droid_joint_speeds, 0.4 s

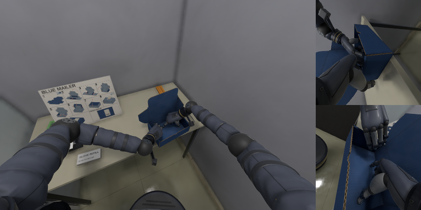R joints 50 16 -61 50 89 -64 -81, 575 -67 13, 4 1 -100, -9 100 0, 73, tips 15 -13 122, 15 106 123, 6 44 74, -10 40 66, -21 39 60. L joints 60 26 -111 104 -9 -67 45, 502 57 50, 59 39 -71, -55 83 0, 42, tips 14 -19 125, 21 -77 126, 4 -75 125, -13 -72 122, -28 -77 110. Torso joints 772. Base. Camera 129 4 704, 69 4 -73, 5 -100 0

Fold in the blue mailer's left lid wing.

[0.00, -0.01, 0.00, -0.02, 0.00, 0.00, -0.01, 0.25, 0.000, 0.000, 0.000, 0.000, 0.000, 0.000, 0.000, 0.000, 0.000, 0.000, 0.000, 0.000, 0.000, 0.000, 0.000, 0.06, 0.21, 0.19, 0.49, 0.11, -0.24, 0.11, 0.17, 0.002, 0.024, 0.000, 0.000, -0.014, -0.001, 0.000, -0.027, 0.000, -0.001, -0.036, -0.002, 0.000, -0.021, -0.005, -0.001, 0.000, 0.000, 0.000]
